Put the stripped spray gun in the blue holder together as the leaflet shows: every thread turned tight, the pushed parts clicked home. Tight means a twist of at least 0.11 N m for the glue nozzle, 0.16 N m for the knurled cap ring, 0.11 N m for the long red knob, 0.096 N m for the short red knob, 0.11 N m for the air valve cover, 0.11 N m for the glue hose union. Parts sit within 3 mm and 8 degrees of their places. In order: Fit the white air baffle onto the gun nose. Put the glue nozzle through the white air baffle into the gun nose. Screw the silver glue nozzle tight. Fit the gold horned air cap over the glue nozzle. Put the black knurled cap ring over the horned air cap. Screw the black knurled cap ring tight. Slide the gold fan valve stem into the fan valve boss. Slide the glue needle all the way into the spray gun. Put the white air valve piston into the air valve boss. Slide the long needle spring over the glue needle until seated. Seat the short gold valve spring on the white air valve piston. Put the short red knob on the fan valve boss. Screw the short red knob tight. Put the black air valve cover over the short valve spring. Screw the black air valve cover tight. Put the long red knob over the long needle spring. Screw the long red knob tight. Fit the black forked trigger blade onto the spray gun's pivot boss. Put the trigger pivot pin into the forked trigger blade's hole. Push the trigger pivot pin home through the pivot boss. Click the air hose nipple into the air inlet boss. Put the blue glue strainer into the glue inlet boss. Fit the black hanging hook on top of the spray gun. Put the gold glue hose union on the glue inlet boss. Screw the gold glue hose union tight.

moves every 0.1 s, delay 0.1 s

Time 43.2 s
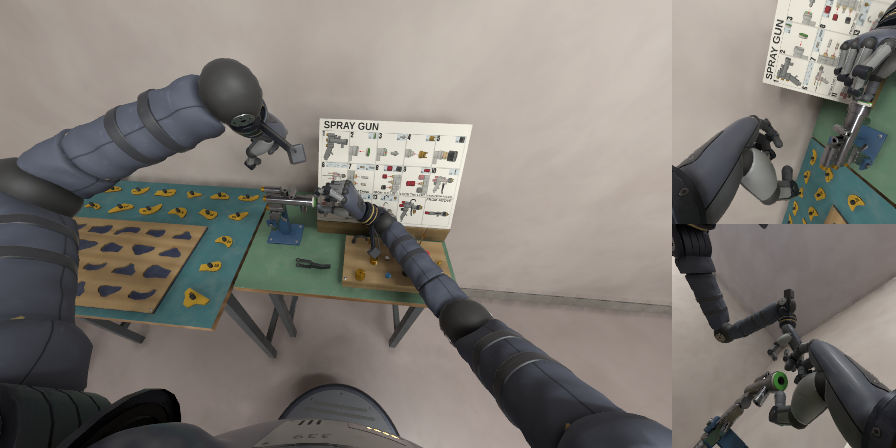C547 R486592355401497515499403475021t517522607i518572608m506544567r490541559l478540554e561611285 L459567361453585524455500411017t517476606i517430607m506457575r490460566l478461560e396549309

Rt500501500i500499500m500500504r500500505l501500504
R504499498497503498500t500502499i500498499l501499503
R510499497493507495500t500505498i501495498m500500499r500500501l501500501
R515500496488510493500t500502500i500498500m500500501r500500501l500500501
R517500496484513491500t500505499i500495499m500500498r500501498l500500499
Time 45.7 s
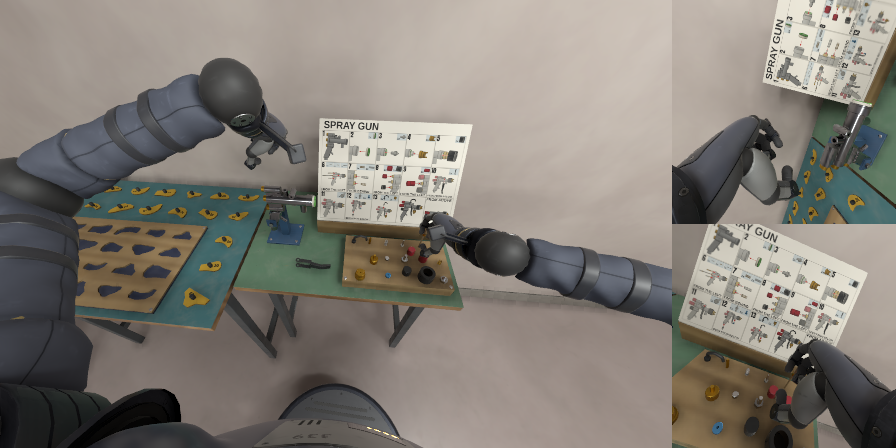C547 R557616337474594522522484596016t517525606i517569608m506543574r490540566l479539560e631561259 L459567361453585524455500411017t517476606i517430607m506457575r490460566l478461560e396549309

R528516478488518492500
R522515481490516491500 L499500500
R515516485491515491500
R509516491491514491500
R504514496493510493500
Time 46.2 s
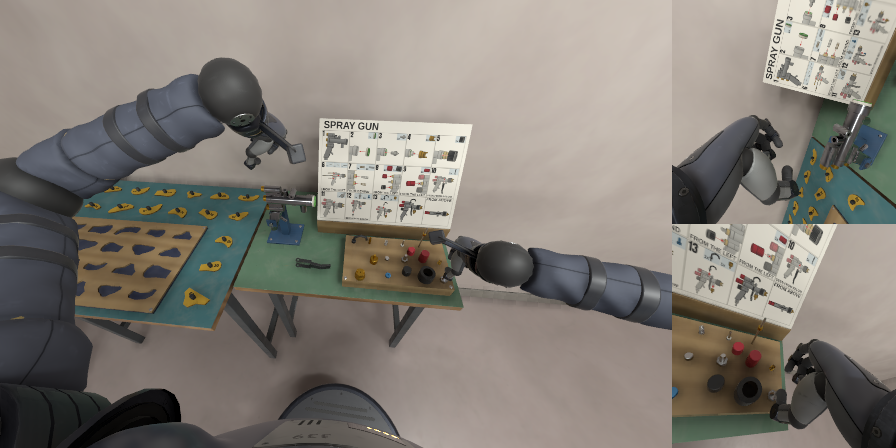C547 R572625325493600506551498586016t517525606i517569608m506543574r490540566l479539560e631561260 L459567361453585524455500411017t517476606i517430607m506457575r490460566l478461560e396549309

R501511499
R500507500500501499500 L501500500
hold
hold
hold
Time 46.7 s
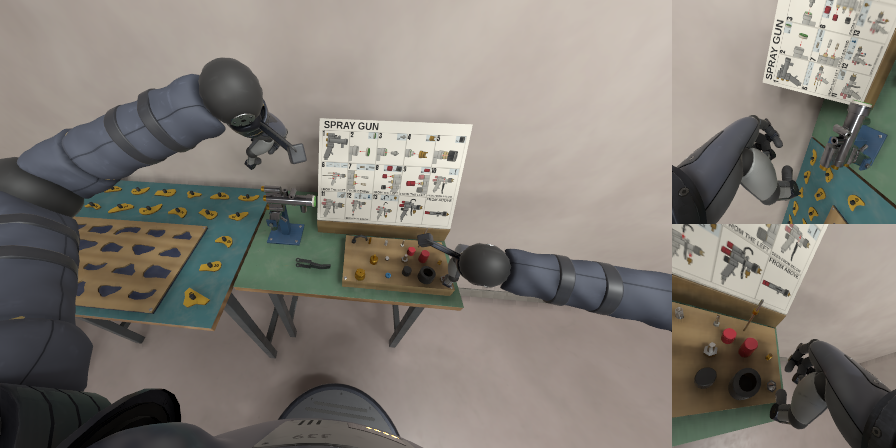C547 R574630323500600500559500581016t517525606i517569608m506543574r490540566l479539560e628563265 L459567361453585524455500411017t517476606i517430607m506457575r490460566l478461560e396549309

R499500501
L499500500
R499501500
R500508500
R501515499
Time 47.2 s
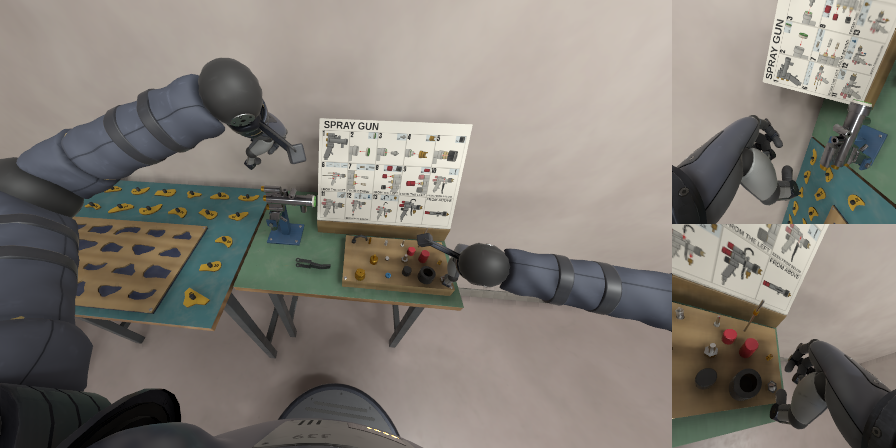C547 R574630323500600500559500581016t517525606i517569608m506543574r490540566l479539560e628563265 L459567361453585524455500411017t517476606i517430607m506457575r490460566l478461560e396549309

R500518499
R500518499t500505500i500495500
R500513500e498502503
R500507500i500495500
R500502500i501495500
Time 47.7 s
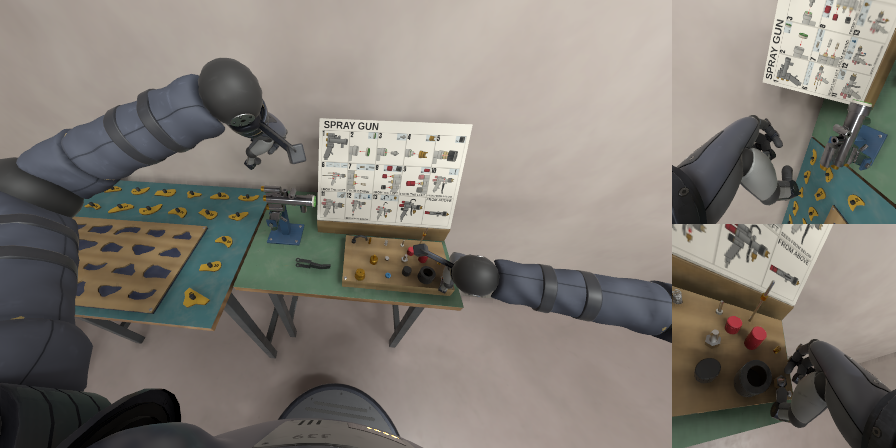C547 R574638323500600500559500581011t517528606i517565608m506543574r490540566l479539560e627567265 L459567361453585524455500411017t517476606i517430607m506457575r490460566l478461560e396549309

Ri501495500
Rt500496500i501495500
Ri500495500
Rt501501499i500499499
R500500500t501506499i500498498m500500498r500500499l500500499
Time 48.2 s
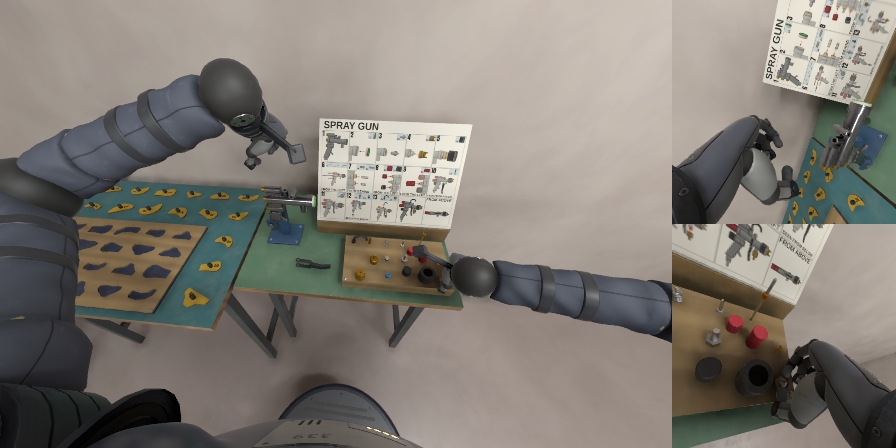C547 R574639323500600500559500581009t517527606i518558608m506543574r490540566l479539560e627567266 L459567361453585524455500411017t517476606i517430607m506457575r490460566l478461560e396549309

Rt501508498i501496497m500500497r500500497l501500497
Rm500500497
Rt500506498i501493497m500500497r500500497l501501497
Rm500500497r500500497l501500497 L501500500
R500499500m500500497l500500498
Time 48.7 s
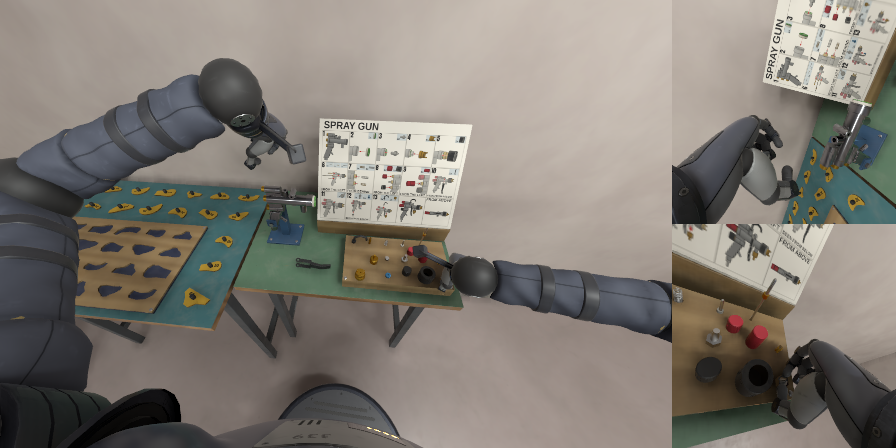C547 R574639323500600500558500581005t518531606i518560608m506543571r490540563l479539557e627567266 L459567361453585524455500411017t517476606i517430607m506457575r490460566l478461560e396549309

R500491501m500500497r500500497l500500498 L500500500
R499481501501499502500
R497472502504498508500m500500497r499501497l500501498
R493467504508496515500
R483468509510494520500m500500497l500501498
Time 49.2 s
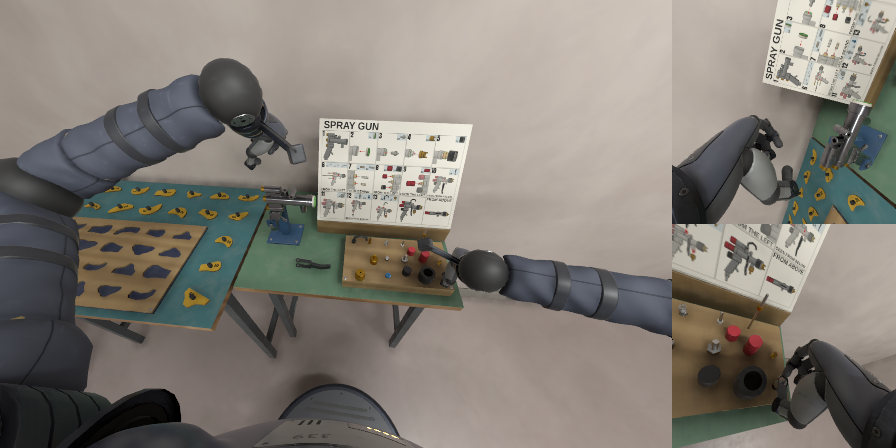C547 R573631324495600503557501582005t518531607i518560608m506543567r490540559l479540553e629564262 L459567361453585524455500411017t517476606i517430607m506457575r490460566l478461560e396549309

R474471516511494522500
R466475521511494523500m500501498r500501499l500501499
R461479523510494523500e498500505
R459481522509495522500
R459482521509495522500r500501499
